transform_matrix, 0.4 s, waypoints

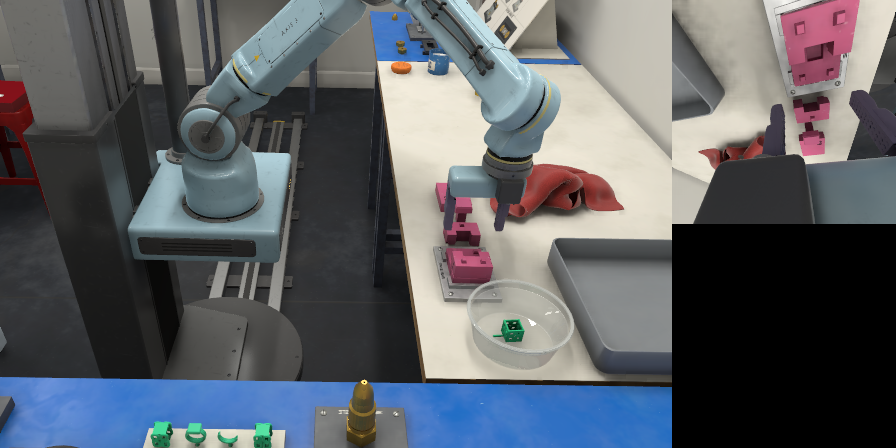R 535 -285 74, 0 -1 -100, -100 0 0, 65. Camera 297 -1022 583, 0 82 -58, 100 2 2
matrix: 0.002 -1.000 0.004 0.535 -1.000 -0.003 -0.012 -0.285 0.012 -0.004 -1.000 0.074; gripper: 0.065

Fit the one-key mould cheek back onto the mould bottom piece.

matrix: 0.003 -1.000 0.000 0.531 -1.000 -0.003 -0.011 -0.230 0.011 0.000 -1.000 0.048
